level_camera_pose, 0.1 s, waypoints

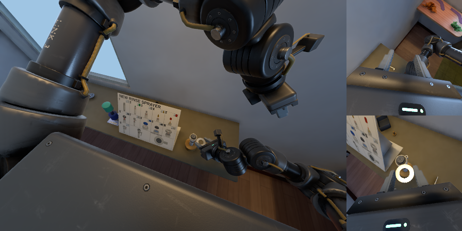R 148 573 241, -30 71 64, 91 0 42, 47. L 281 243 212, 71 71 7, 10 0 -100, 54. Camera 1604, 0 81 58, 100 0 0
R537643310470571564591500542047 L570561303571571507510500400054

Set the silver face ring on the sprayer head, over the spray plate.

R535643311469571563590501544043 L570561303571571507509500400054
